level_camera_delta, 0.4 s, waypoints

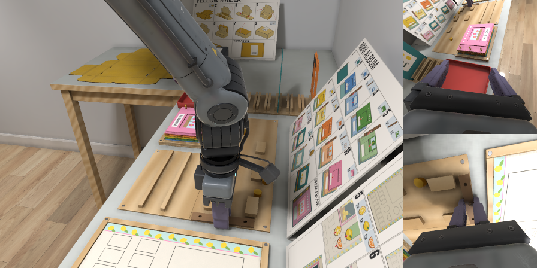R 17 451 431, 1 100 1, -21 2 -98, 20. L -60 357 1003, 23 55 -80, -91 40 2, 94. Base. Camera 463, -3 52 86, 100 5 0

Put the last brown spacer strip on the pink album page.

R501500502501500500494 L500500501 B500500500
